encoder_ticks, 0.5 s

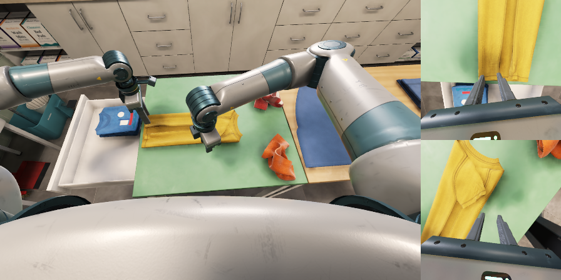R joints 77 13 -99 126 -111 90 0, 386 16 895, 5 -1 -100, -90 -43 -5, 36. L joints 73 52 -91 112 -105 82 -13, 531 283 869, -2 1 -100, -96 -27 2, 36. Torso joints 763. Base. Head 0 63. Camera 119 2 1468, 45 0 -89, 0 -100 0
2920,2191,919,3486,791,3071,2049,36,2876,2636,1017,3322,858,2981,1900,36,763,0,0,2048,2048,2766

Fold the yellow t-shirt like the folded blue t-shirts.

2944,2099,901,3426,782,3057,1880,36,2879,2604,1046,3246,908,3022,2109,36,763,0,0,2048,2048,2766
